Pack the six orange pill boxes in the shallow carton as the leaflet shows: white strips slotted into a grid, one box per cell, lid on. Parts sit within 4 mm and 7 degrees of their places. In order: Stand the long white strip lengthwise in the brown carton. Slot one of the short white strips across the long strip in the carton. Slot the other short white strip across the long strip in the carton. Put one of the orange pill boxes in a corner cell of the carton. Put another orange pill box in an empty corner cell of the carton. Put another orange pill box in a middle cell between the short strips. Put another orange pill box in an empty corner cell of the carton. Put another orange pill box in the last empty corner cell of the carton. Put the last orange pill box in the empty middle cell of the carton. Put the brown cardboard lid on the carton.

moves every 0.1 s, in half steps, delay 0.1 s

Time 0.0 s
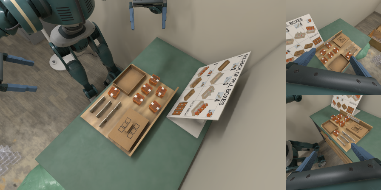C564 R412613321569568525540494408110e325624337 L513597369508567426401510499110e531620450

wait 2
Re508510496
Re516522493
R503502500500500500460e519522492
R517514495500496500460e511506493
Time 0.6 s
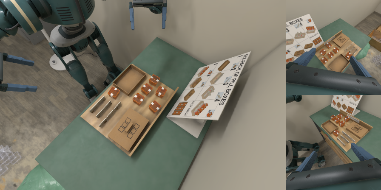C564 R412613321569568525539494408106e328627336 L513597369508567426401510499110e531620450

R533530491500490500460e505486491
R548542485503486500460
R556548481503486500460e516478480
R563554479501484498460e548514469
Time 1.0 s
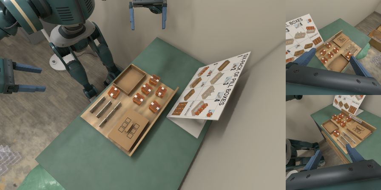C564 R420620319567567532547495412070e329623333 L513597369508567426401510499110e531620450

R572560478501482498460e573538464
R577564477503480500466e586548467
R579566479503480500500
R578566480501480498500
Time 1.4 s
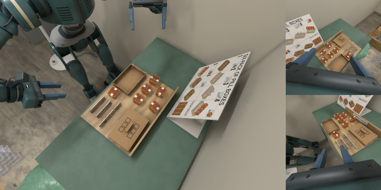C564 R435633314562566542559497419034e347632325 L513597369508567426401510499110e531620451

R578566480501480498500
R579566479502480501500
R577564477502480501500
R574562478500480500500
